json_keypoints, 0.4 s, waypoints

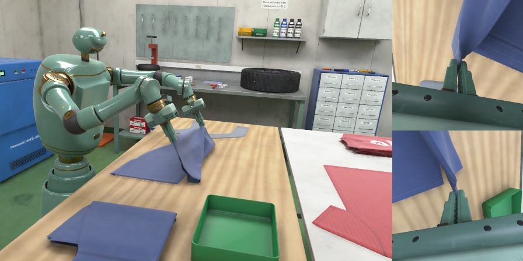R 673 -368 177, 47 7 -88, 88 -4 47, 3. L 701 93 121, 49 1 -87, -87 -1 -49, 5. Base. Camera 951 -1411 525, -17 94 -28, 98 20 5
{"right": {"points": [617.3, -376.2, 282.8, 663.4, -367.7, 171.7, 683.4, -368.6, 182.3]}, "left": {"points": [642.4, 91.8, 225.3, 690.4, 92.5, 114.7, 712.0, 92.8, 126.8]}, "base": [0.0, 0.0, 0.000]}

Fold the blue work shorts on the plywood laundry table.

{"right": {"points": [569.9, -376.0, 263.9, 617.8, -367.4, 153.8, 635.5, -368.2, 163.2]}, "left": {"points": [615.4, 91.1, 213.9, 666.4, 91.5, 104.8, 683.7, 91.8, 114.7]}, "base": [-0.5, 0.4, -0.001]}
